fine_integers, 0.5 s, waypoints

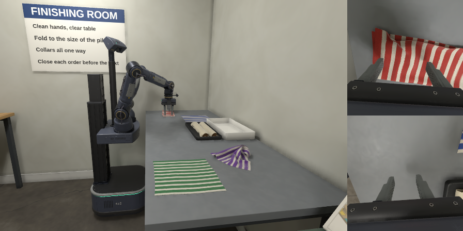R 413 -164 86, 0 0 -100, 100 0 0, 45. L 467 262 37, 0 0 -100, 0 -100 0, 91. Base. Camera 235 -1595 401, 15 96 -22, 99 -15 1
41250,-16413,8638,22160,22227,21,4499,46715,26245,3685,-31366,-41,-36,9051,0,0,0

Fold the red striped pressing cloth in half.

41255,-16417,8635,22159,22226,22,4499,46259,19533,4992,-31308,-39,-1,8451,24,58,-2
